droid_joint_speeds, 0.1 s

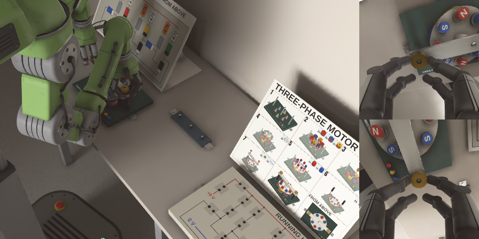R joints -18 -22 47 93 104 165 153, 392 -98 896, 0 -1 -100, 86 -50 0, 23, tips 18 -19 147, 18 20 146, -18 13 145, -18 -12 144. L joints -13 -35 86 53 133 130 -155, 433 117 895, 0 0 -100, -51 -86 0, 23, tips 19 19 147, 18 -20 146, -18 -13 145, -18 14 145. Torso joints 741. Base. Camera -352 -910 2005, 52 41 -75, 62 -78 0

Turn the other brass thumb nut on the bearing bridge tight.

[0.00, -0.01, 0.01, -0.01, 0.01, -0.01, 0.01, 0.94, 0.000, 0.000, 0.000, 0.000, 0.000, 0.000, 0.000, 0.000, 0.000, 0.000, 0.000, 0.000, 0.00, 0.00, 0.00, 0.00, 0.00, 0.00, 0.00, 0.95, -0.010, -0.021, -0.011, 0.000, 0.033, -0.011, 0.000, 0.016, -0.010, 0.000, -0.026, -0.010, 0.000, 0.000, 0.000, 0.00]
